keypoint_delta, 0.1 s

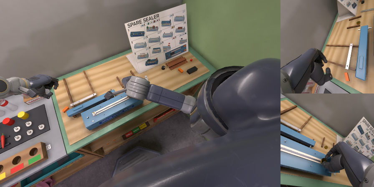R -57 569 332, 0 100 0, -32 0 95, 3, tips 15 33 125, 15 61 126, 7 43 74, -10 40 67, -21 39 60. L -421 547 324, 0 100 0, -26 0 -97, 8, tips 17 -30 106, 18 -63 107, 7 -43 74, -10 -40 66, -21 -39 59. Base. Head -30 60. Camera 682, 0 87 50, 100 0 0

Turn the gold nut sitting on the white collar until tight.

R500500500505499508495499492t500501500i500498499m500500499r500499499l500500500 L500500500t500500499i500500500m500500500r500500500l500500500 B500500500
